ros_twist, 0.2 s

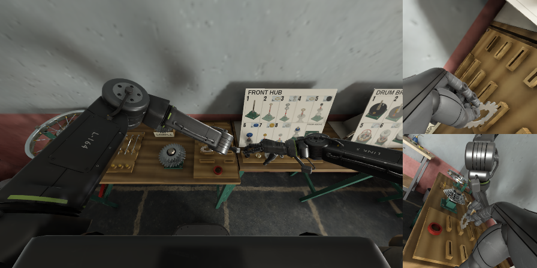R 393 -224 977, 0 42 -91, 34 85 40, 81, tips 13 -11 103, 20 89 104, 5 90 105, -8 34 56, -18 33 50. L 480 -42 929, 0 20 -98, -100 0 0, 0, tips 13 -34 104, 20 -44 105, 5 -44 105, -8 -33 50, -18 -33 45. Base. Head 0 52. Camera 129 -3 1474, 61 0 -79, 0 -100 0

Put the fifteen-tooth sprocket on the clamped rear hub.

right_twist: {linear: {x: 0.000, y: 0.000, z: 0.000}, angular: {x: 0.00, y: 0.00, z: 0.00}}
right_gripper: {position: 0.081}
right_thumb: {thumb_x: 0.000, thumb_y: 0.000, thumb_z: 0.000}
right_index: {index_x: 0.000, index_y: 0.000, index_z: 0.000}
right_middle: {middle_x: 0.000, middle_y: 0.000, middle_z: 0.000}
right_ring: {ring_x: 0.000, ring_y: 0.000, ring_z: 0.000}
right_little: {little_x: 0.000, little_y: 0.000, little_z: 0.000}
left_twist: {linear: {x: -0.006, y: 0.118, z: 0.138}, angular: {x: -0.09, y: 0.01, z: 0.13}}
left_gripper: {position: 0.000}
left_thumb: {thumb_x: -0.005, thumb_y: 0.001, thumb_z: 0.002}
left_index: {index_x: 0.000, index_y: 0.000, index_z: 0.000}
left_middle: {middle_x: 0.000, middle_y: 0.000, middle_z: 0.000}
left_ring: {ring_x: 0.000, ring_y: -0.005, ring_z: -0.005}
left_little: {little_x: -0.002, little_y: -0.005, little_z: -0.005}
cmd_vel: {linear: {x: 0.000, y: 0.000}, angular: {z: 0.00}}
head: {pan: 0.00, tilt: 0.00}
